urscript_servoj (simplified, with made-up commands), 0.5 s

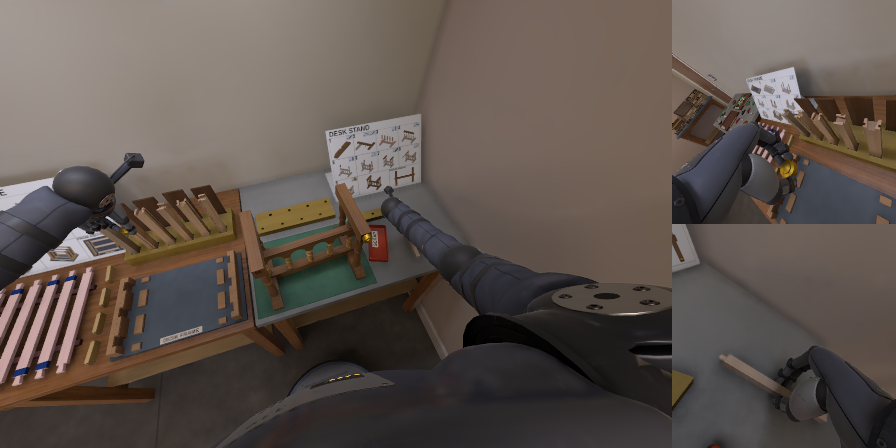R joints 30 21 -29 42 -4 -79 114, 518 -445 18, 0 -2 -100, -17 -99 2, 10, tips 15 35 124, 24 59 126, 7 60 125, -10 40 58, -21 40 53. L joints 61 52 -68 94 35 -91 90, 597 369 315, 1 2 -100, -62 -79 -2, 19, tips 14 -26 124, 23 -60 125, 6 -61 125, -10 -42 56, -22 -42 51. Torso joints 912. Base. Head -18 55. Camera 119 -22 810, 55 -17 -82, -30 -95 0
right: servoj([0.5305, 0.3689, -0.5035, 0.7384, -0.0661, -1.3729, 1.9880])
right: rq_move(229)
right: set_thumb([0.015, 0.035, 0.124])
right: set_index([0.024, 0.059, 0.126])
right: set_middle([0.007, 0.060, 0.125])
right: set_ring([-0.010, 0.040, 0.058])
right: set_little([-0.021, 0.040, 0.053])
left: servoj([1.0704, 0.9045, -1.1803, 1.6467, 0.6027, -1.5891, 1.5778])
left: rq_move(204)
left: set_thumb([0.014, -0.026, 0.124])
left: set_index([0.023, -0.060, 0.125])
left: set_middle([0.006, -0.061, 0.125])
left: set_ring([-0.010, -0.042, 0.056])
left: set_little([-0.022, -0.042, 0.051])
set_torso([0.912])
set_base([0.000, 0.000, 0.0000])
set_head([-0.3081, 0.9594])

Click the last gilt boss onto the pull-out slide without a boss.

right: servoj([0.3617, 0.5897, -0.4104, 1.3307, 0.1266, -1.5357, 1.8088])
right: rq_move(255)
right: set_thumb([0.016, 0.044, 0.122])
right: set_index([0.023, 0.055, 0.124])
right: set_middle([0.006, 0.055, 0.123])
right: set_ring([-0.010, 0.041, 0.057])
right: set_little([-0.022, 0.042, 0.051])
left: servoj([1.0685, 0.9038, -1.1811, 1.6445, 0.6015, -1.5862, 1.5784])
left: rq_move(243)
left: set_thumb([0.015, -0.041, 0.120])
left: set_index([0.022, -0.051, 0.122])
left: set_middle([0.006, -0.054, 0.122])
left: set_ring([-0.010, -0.042, 0.057])
left: set_little([-0.021, -0.041, 0.051])
set_torso([0.913])
set_base([0.000, 0.000, 0.0003])
set_head([-0.3057, 0.9596])
